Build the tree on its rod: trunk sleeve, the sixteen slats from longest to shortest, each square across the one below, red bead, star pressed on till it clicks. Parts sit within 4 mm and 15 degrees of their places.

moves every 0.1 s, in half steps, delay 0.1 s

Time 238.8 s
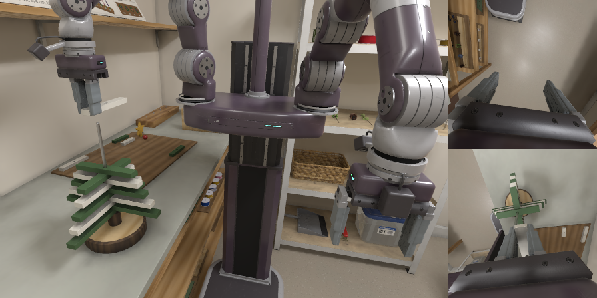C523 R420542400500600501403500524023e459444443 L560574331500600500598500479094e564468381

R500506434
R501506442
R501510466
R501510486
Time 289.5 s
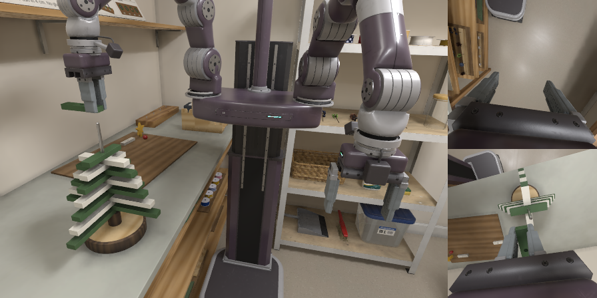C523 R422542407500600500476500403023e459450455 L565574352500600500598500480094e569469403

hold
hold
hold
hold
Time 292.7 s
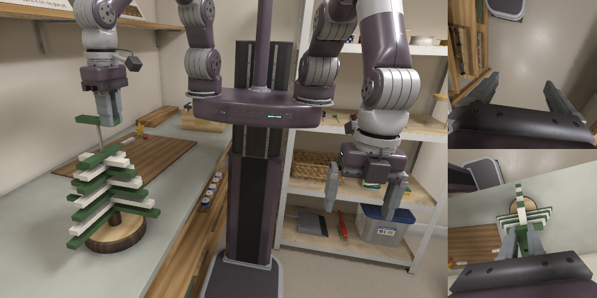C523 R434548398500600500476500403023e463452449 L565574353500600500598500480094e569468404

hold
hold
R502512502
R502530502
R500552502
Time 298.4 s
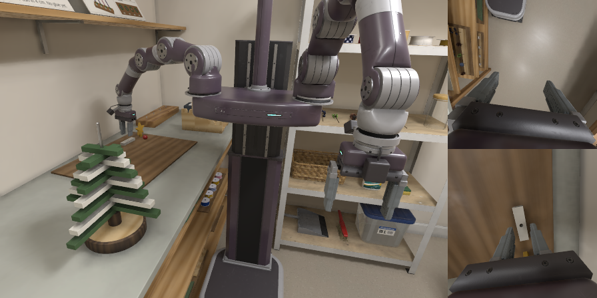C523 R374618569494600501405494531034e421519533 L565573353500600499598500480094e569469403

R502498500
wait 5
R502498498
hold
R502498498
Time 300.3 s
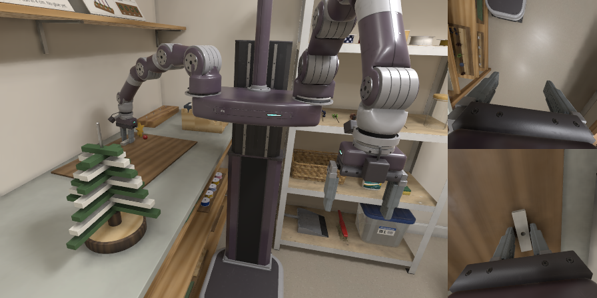C523 R374628568494600502405493531034e421529532 L565573353500600499598500480094e569469403

hold
R502498500500500500466
hold
hold
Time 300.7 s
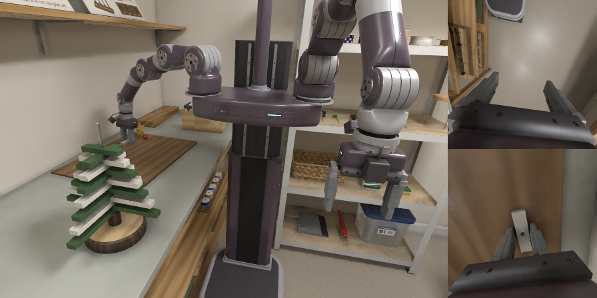C523 R374628568493600502405493531024e421529532 L565573353500600500598500480094e569469403

hold
R502496498
R502480498
R502456496
R508434477
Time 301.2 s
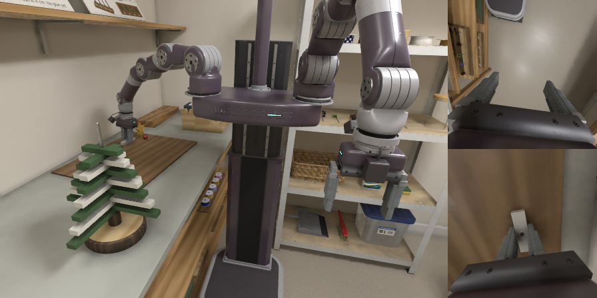C523 R374627568493600502405493531023e421527532 L565573353500600499598500480094e569469403

R514422453
R522426426
R526438409498498496500
R530448401
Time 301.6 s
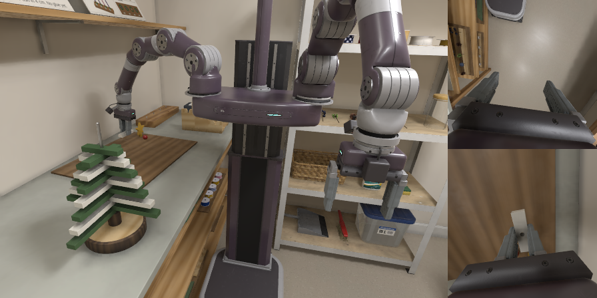C523 R377613560493600503405492531023e421506529 L565573353500600499598500480094e569469403

R528448399
R528448399
R528448403498498496500
R530450403
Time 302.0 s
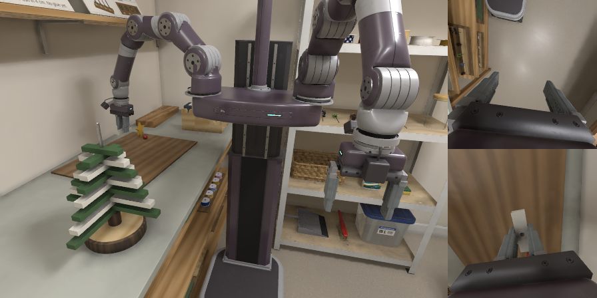C523 R382602539494600502405493530023e422488518 L565573353500600499598500480094e569468403

R530448401
R528450401
R528450401496498498500
R530448401496498496500
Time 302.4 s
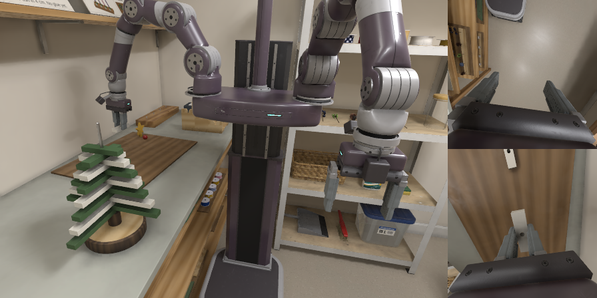C523 R388592519495600502404494529023e425475505 L565574353500600499598500480094e569468403

R530448401
R528448401
R528448401498498498500
R528450403
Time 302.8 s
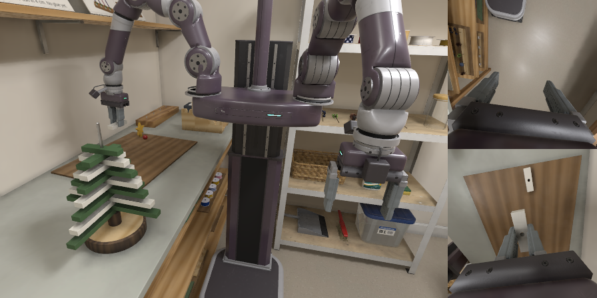C523 R394581499496600502404496528023e432464492 L565574353500600499598500480094e569468403

R528450403
R530448401498498496500
R530446401
R530448401
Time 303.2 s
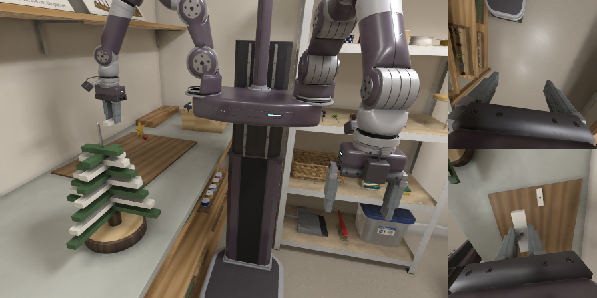C523 R399571479496600502404496527023e440456481 L565574353500600500598500480094e569468403

R528448401
R528448401496498496500
R530446401
R530448403
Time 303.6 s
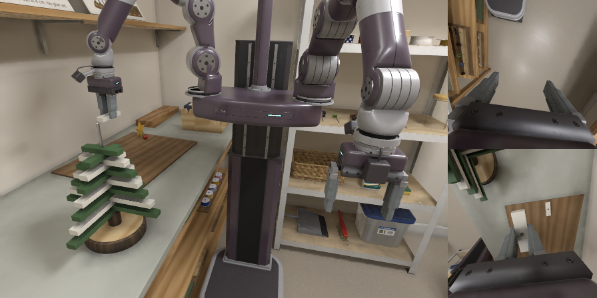C523 R405560458497600502404497526023e450450472 L565574353500600500598500480094e569468403

R528448403
R528450401498498496500
R530452399
R526458403
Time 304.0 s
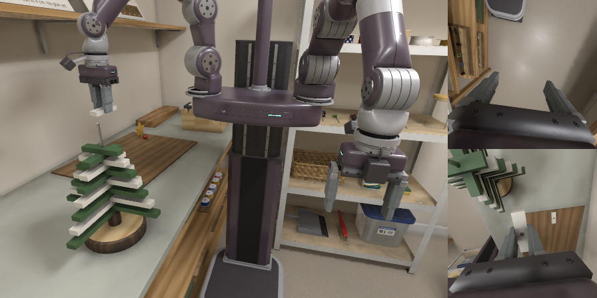C523 R411550438498600501403498525023e456447467 L565574353500600500598500480094e569468403

R525464412
R523472422
R520478432498498498500
R516486446
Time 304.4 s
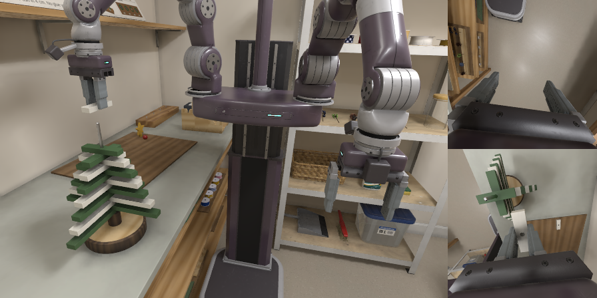C523 R416543420499600501403499525023e458448460 L565574353500600500598500480094e569468403

R513492459
R508496475
R505498488
R504498496
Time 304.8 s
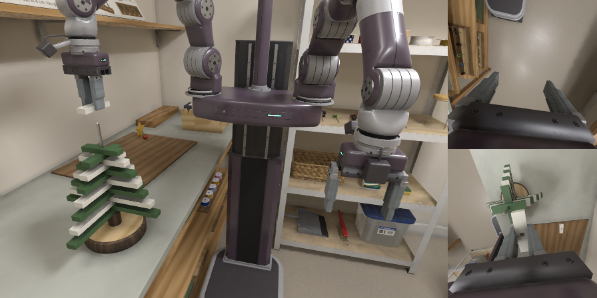C523 R418541411500600501403499524023e458449456 L565574353500600500598500480094e569468403

R502498500
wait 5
R500498504
hold
hold
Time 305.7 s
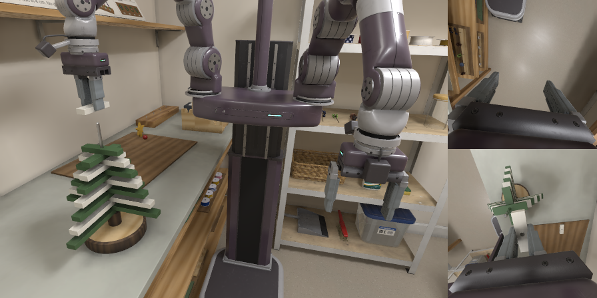C523 R418541410500600500403500524023e458449455 L565574353500600500598500480094e569468403

hold
R511502487
R520506472
R525508460
R526510456
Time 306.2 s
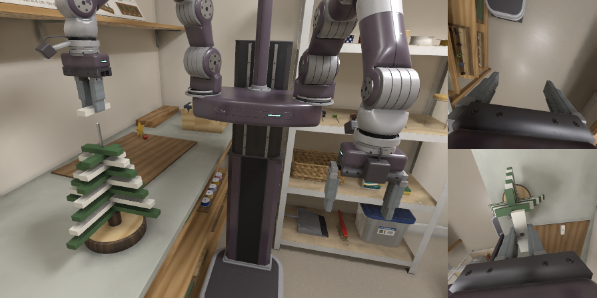C523 R420542407499600501403499524023e458450454 L565574353500600500598500480094e569468403

R519512468
R509510489
R504506500
hold
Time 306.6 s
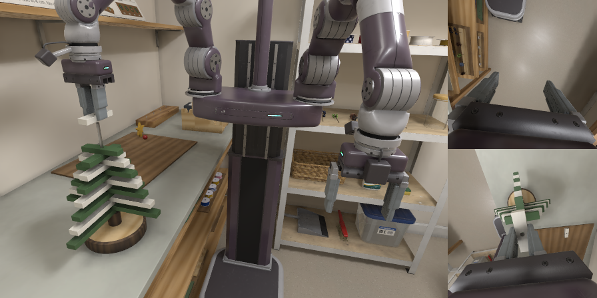C523 R424545400499600501403499524023e458452449 L565574352500600500598500480094e569468404

hold
R500498502
hold
R500504502
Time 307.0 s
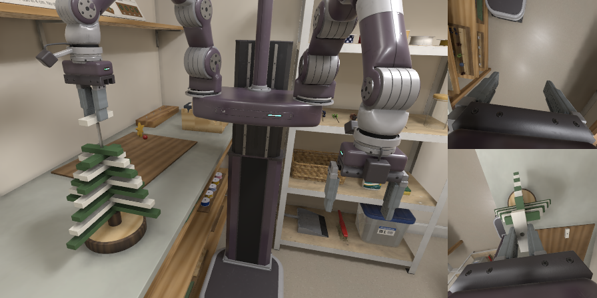C523 R424545400500600500403499524023e458452449 L565574353500600500598500480094e569468404

R500510502
R500514504
R500512504
hold
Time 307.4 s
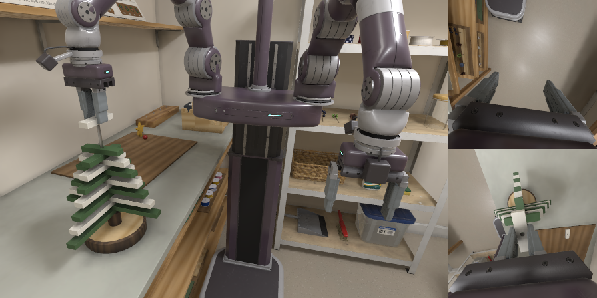C523 R424547400500600500403500524023e458452449 L565574353500600500598500480094e569468404

hold
R500498502
hold
R500502502
R500518502
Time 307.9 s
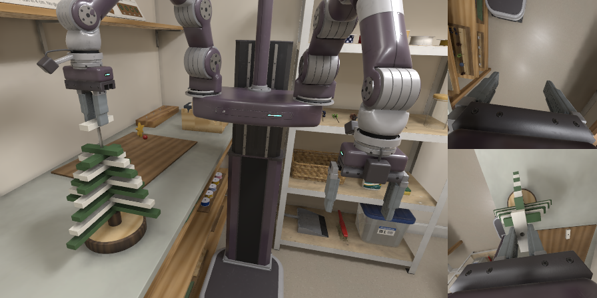C523 R424548400500600500403500524023e457453448 L565574353500600500598500480094e569468404

R500538502
R500556502
R500564502
R500548504498500500500
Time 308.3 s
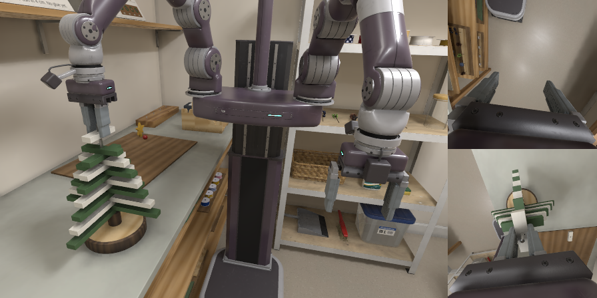C523 R424557400500600501403500524023e456456446 L565574353500600500598500480094e569468403

R502528504498500500521
hold
hold
R500498502
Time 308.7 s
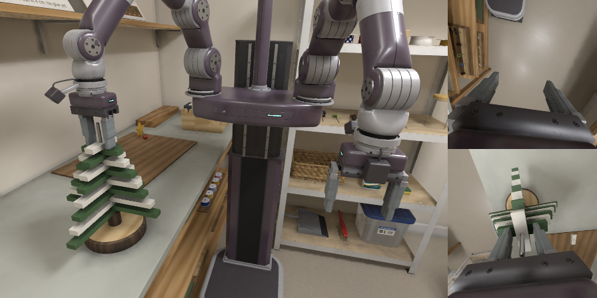C523 R424563400500600500403500524044e454459443 L565574353500600500598500480094e569468404

R500496500
R497478492
R499460494
R515458529
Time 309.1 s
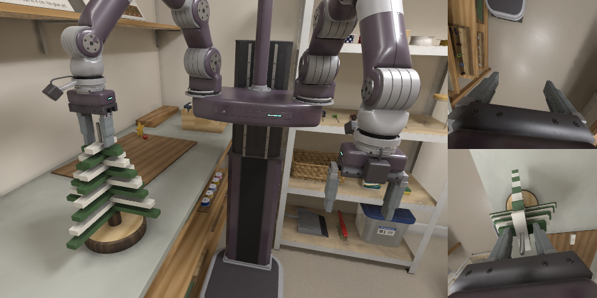C523 R424560399500600500403500524044e454458443 L565574353500600500598500480094e569468404

R532464570
R543472599
R539482609
R520504613
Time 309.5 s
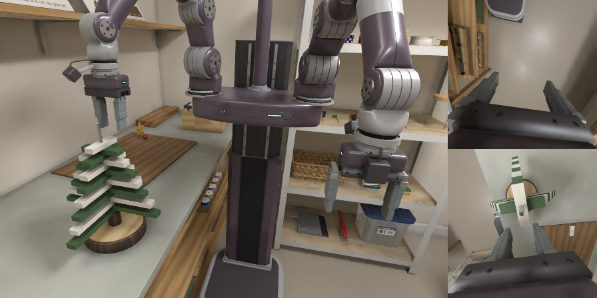C523 R430553413499600499403500524044e460450454 L565574353500600500598500480094e569468404

R495526609502502500500
R470548597
R451560584
R440570573
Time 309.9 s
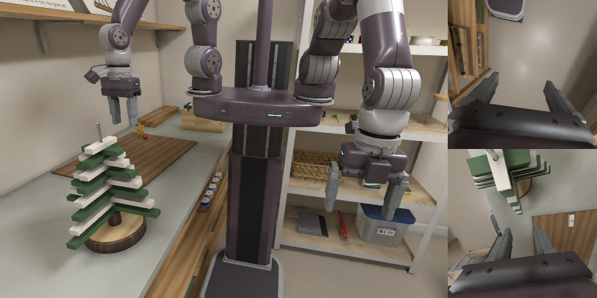C523 R427560434500600499403500525044e461448464 L565574353500600500598500480094e569469403

R433572564
R429574560
R429574558
R429576558
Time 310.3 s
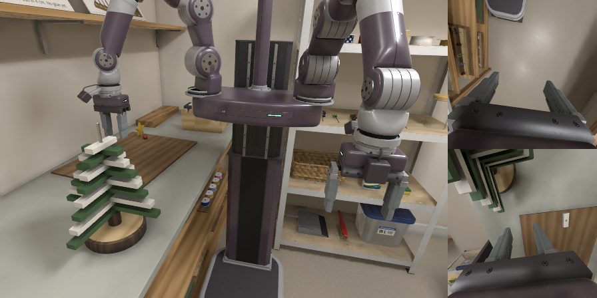C523 R413575447501600499403501525044e446456464 L565574353500600500598500480094e569468403

R429576558
R429576558
R429576558
R429574556
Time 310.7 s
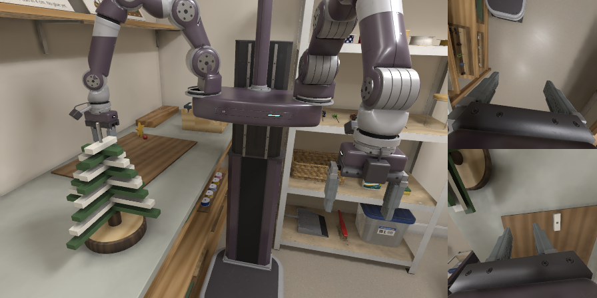C523 R398591458501600499403501525044e430469467 L565574353500600500598500480094e569468403

R431574556
R432570554
R436568552
R446558545
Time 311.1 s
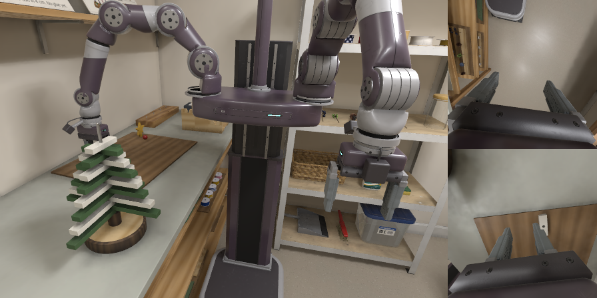C523 R384606468501600499403501525044e417485473 L565574353500600500598500480094e569468403

R455550538
R465538531
R474528524
R481518516
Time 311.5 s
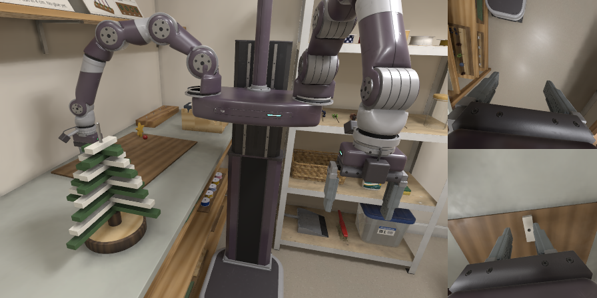C523 R375616475501600499403501525044e410498478 L565574353500600500598500480094e569468403

R491510511
R497504506
hold
hold
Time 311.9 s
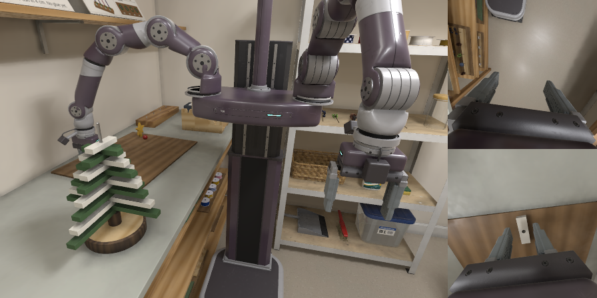C523 R372619477500600499403500525044e409501479 L565574353500600500598500480094e569468403

hold
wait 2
R502512502
R502528502
R502538502500502500500
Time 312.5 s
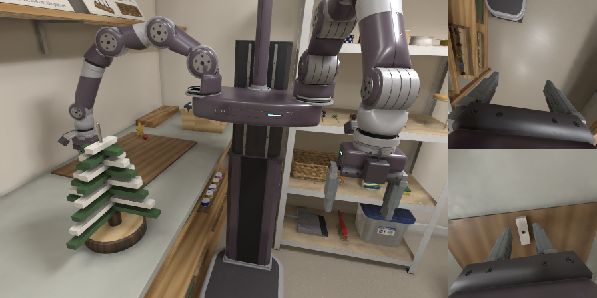C523 R372620477500600500403500525044e409502479 L565574353500600500598500480094e569468403

R502538502
R502530502
R502516502
R502506502
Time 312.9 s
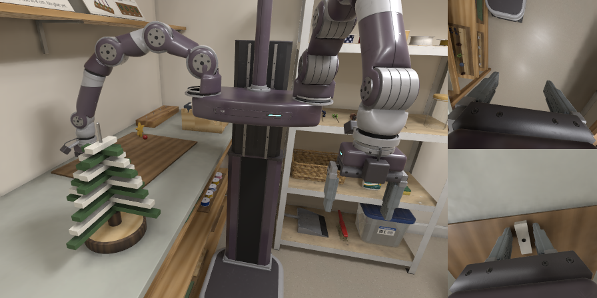C523 R372628477500600500403500526044e408510479 L565574353500600500598500480094e569468403

hold
hold
R502496502500500500460
R502496502500500500460
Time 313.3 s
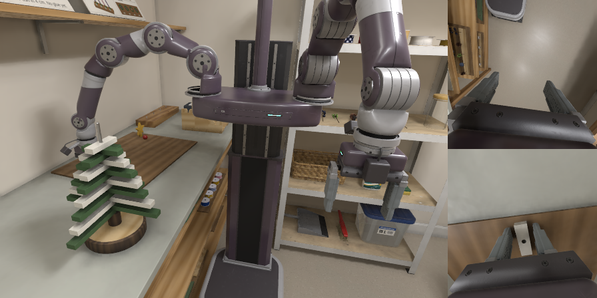C523 R372628477500600500403500526044e407511479 L565574353500600500598500480094e569468403

R502498502500500500465
hold
R502494502
R502476502
R504454498500498500500
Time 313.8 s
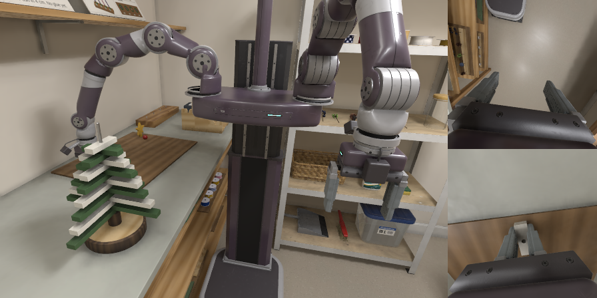C523 R372628477500600500403500526023e407510479 L565574353500600500598500480094e569468403

R511430487500488500500
R522414472500478500500
R531414459500470498500
R538424451500464498500
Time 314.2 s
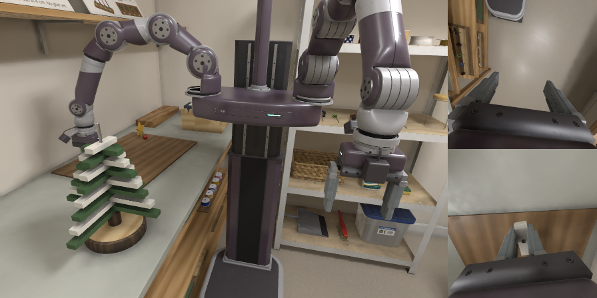C523 R375613473499600500401499515023e410498478 L565574353500600500598500480094e569468403

R540432446500462498500
R540434446500460498500
R540434446500460498500
R540432446498460498500
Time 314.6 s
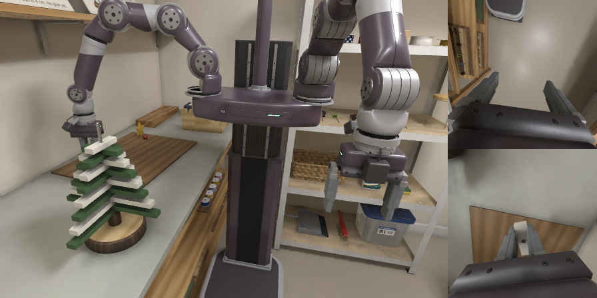C523 R383599462499600500401499488023e417483471 L565574353500600500598500480094e569468403

R540432446498460498500
R540432446500460498500
R540432446500460498500
R540432446500460498500
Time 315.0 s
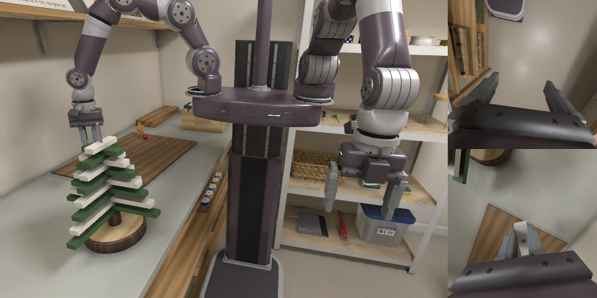C523 R390586451500600500408500461023e426472465 L565574353500600500598500480094e569468403

R540432446500460498500
R540432446500460498500
R540432446498460498500
R540432446498462498500
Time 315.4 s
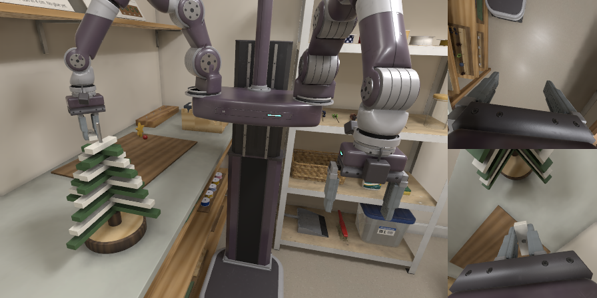C523 R398572440500600500423500436023e437462461 L565574353500600500598500480094e569468403

R540432446500460498500
R542432446500460498500
R541434444500460498500
R543434440500460498500
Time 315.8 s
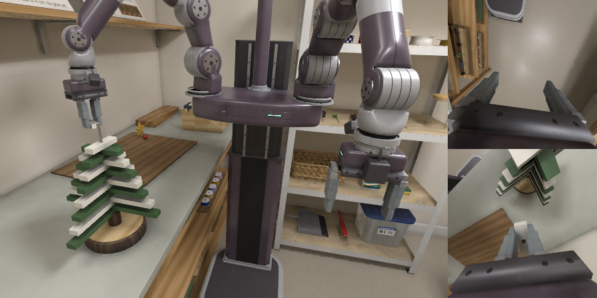C523 R406558429500600500444500417023e447455459 L565574353500600500598500480094e569468403

R545436438500462498500
R547440438500466498500
R543452442498472498500
R540466446498478498500
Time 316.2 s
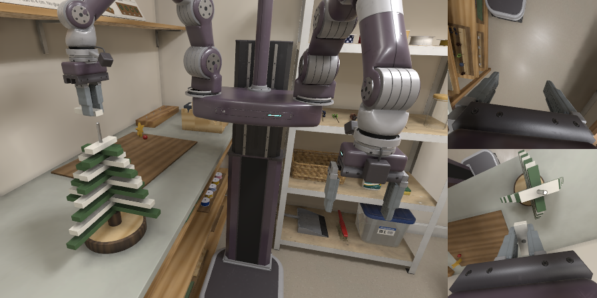C523 R415546416500600501467501406023e455450458 L565574353500600500598500480094e569468403

R532478455500486498500
R525488466
R518492476498496500500
R511496487498498500500
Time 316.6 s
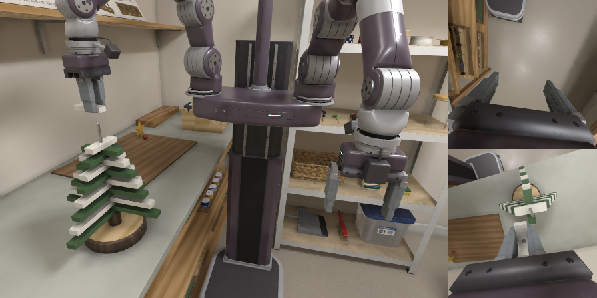C523 R421542408501600501475501403023e458450455 L565574353500600500598500480094e569468403

R506498496
R502498500
hold
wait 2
R511502491
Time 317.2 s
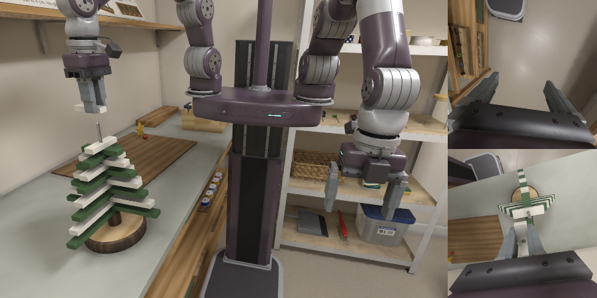C523 R422542406501600500476500403023e459450454 L565574353500600500598500480094e569468403

R522504480
R530508471
R531512469
R522512478
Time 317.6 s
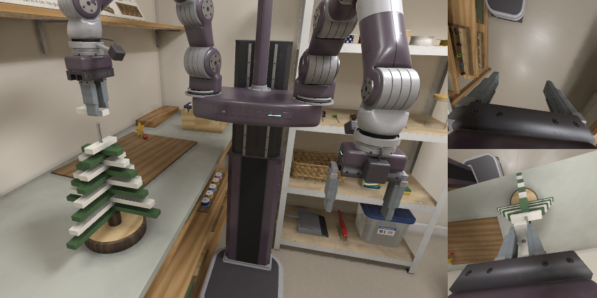C523 R425543402500600500475501403023e459450452 L565574353500600500598500480094e569468403

R511510491
hold
hold
hold
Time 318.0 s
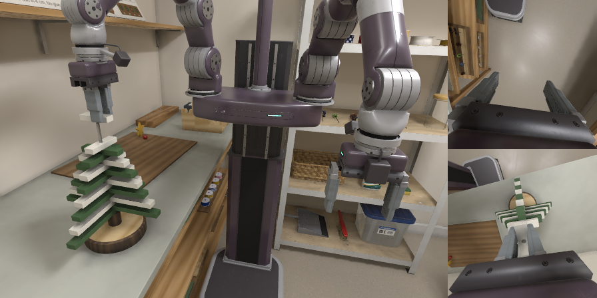C523 R428545399501600500476500403023e460452449 L565574353500600500598500480094e569468404

hold
R502506502
R502512502
R502514502
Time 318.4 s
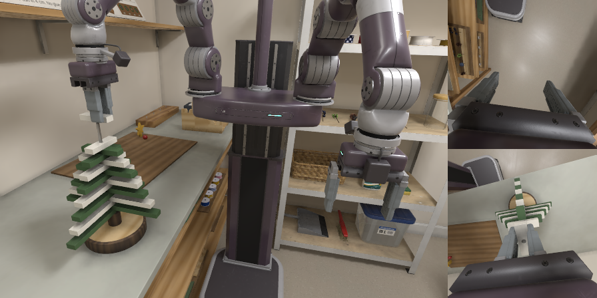C523 R428546399501600500476500403023e460452449 L565574353500600500598500480094e569468403

R500512504
hold
hold
R502498502
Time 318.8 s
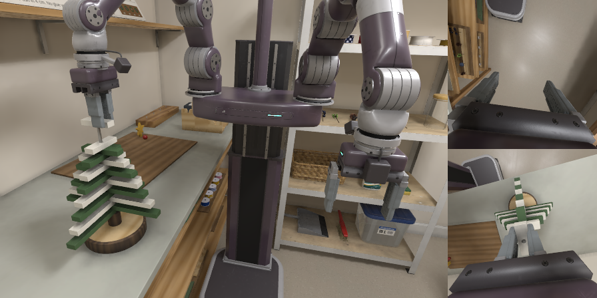C523 R428549399501600500476500403023e459453448 L565574353500600500598500480094e569468404

hold
R502500502
R500514502
R500530502
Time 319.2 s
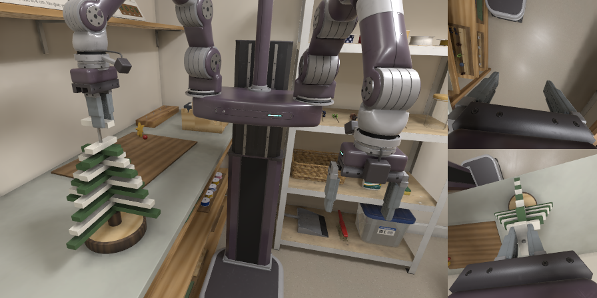C523 R428549399500600500476500403023e459453448 L565574353500600500598500480094e569468404

R500542502
R500546502
R500534502
R502520502498500500515
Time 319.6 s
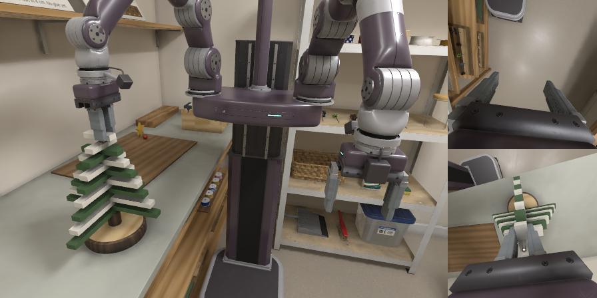C523 R428558399501600500476501403023e457456445 L565574353500600500598500480094e569468403

hold
hold
R500498502
R502496502
R514484499
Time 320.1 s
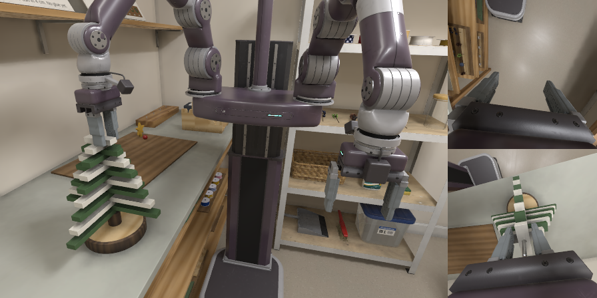C523 R428559399501600500476500403038e457457444 L565574353500600500598500480094e569468404

R532466495500500500494
R554446501500502500500
R565434514500508500500
R548454550500516500500
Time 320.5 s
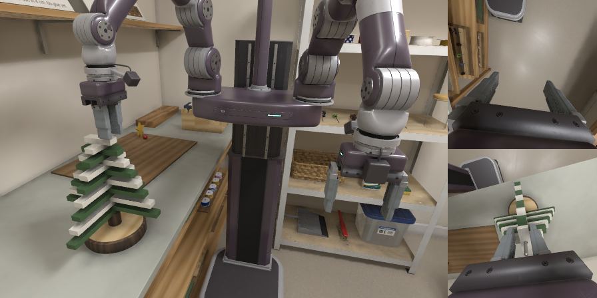C523 R434553399501600500475500403032e461453447 L565574353500600500598500480094e569468404

R524484588502522500500
R495514609502524498500
R479530610500526498500
R471538607500524500500
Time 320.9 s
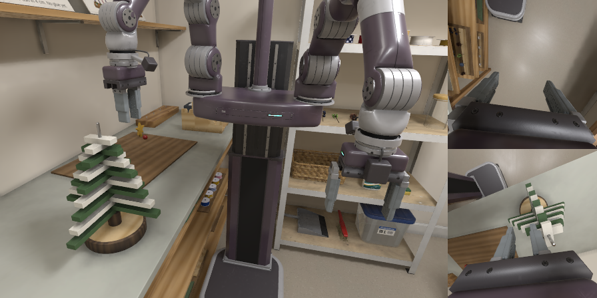C523 R440549414500600500462500408032e467447459 L565574353500600500598500480094e569468403

R471538607502524500500
R473538607502524500500
R473538609502524500500
R473538609502524502500
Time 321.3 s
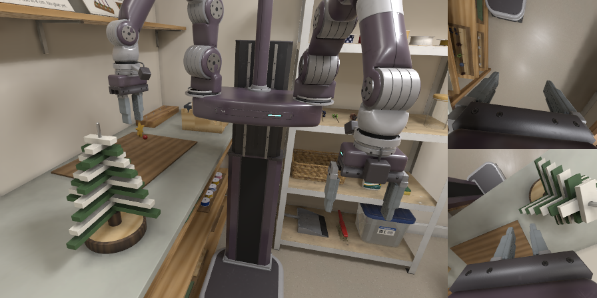C523 R434557435501600499447499416032e466446467 L565574353500600500598500480094e569468403

R471538609504524502500
R471538609504524502500
R471538609502524502500
R473538611502524502500
